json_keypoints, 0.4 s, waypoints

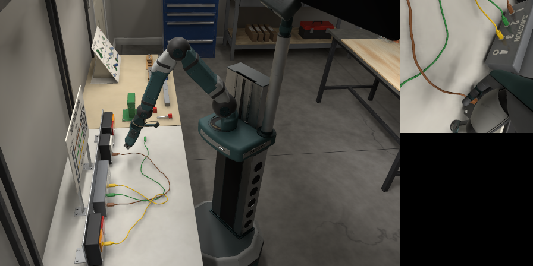R 394 -321 100, -16 -64 -75, 80 35 -48, 19, tips 16 23 124, 15 71 125, 6 44 74. Base. Camera 1075 1021 1256, -52 -61 -59, -78 63 4
{"arm": {"points": [413.6, -243.9, 189.9, 378.5, -327.6, 109.0, 409.9, -313.8, 90.5], "thumb": [15.5, 23.1, 123.9], "index": [15.3, 70.7, 125.3], "middle": [6.0, 43.6, 74.1]}, "base": [0.0, 0.0, 0.000]}

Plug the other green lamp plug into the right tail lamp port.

{"arm": {"points": [365.8, -289.6, 176.8, 317.6, -354.7, 86.0, 355.3, -354.7, 74.6], "thumb": [16.2, 23.5, 123.8], "index": [15.5, 70.5, 125.2], "middle": [6.0, 43.8, 74.4]}, "base": [-0.1, 0.0, 0.000]}
